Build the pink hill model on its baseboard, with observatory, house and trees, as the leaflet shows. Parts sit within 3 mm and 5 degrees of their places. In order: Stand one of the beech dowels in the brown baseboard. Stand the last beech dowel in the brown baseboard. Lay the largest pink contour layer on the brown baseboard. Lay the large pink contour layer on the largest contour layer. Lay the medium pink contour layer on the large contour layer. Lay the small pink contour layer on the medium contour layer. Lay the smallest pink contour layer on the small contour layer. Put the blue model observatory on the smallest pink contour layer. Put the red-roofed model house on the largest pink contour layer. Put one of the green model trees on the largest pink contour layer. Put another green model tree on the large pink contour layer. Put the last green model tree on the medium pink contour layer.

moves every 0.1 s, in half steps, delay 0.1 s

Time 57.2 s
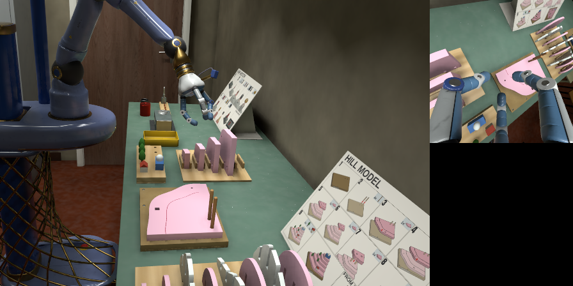C521 R500592542542581459435495425046t500469646i527515646m473515647e405500581

R541520607484490526500
R540526605484490524500
R537530604481490523500
R535532604479490523500
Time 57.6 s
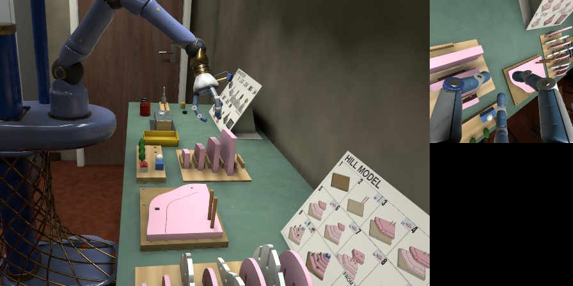C521 R509597564530582451443475422046t500469646i527515646m473516647e418507589

R535536604479490523500e572560546
R537538602479492523500
R536540600479492523500
R536540600479490523500
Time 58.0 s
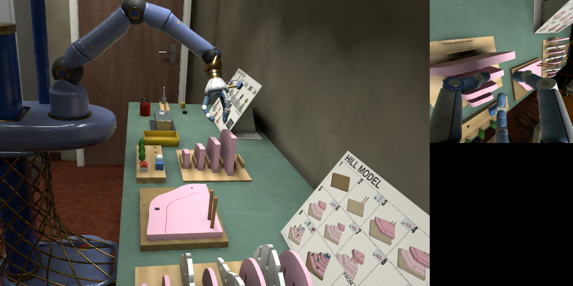C521 R516605585519579441454454424046t500469646i527515646m473516647e433521600

R533540588480490521500
R525540550486494514500
R517538515492496507500
R509524494
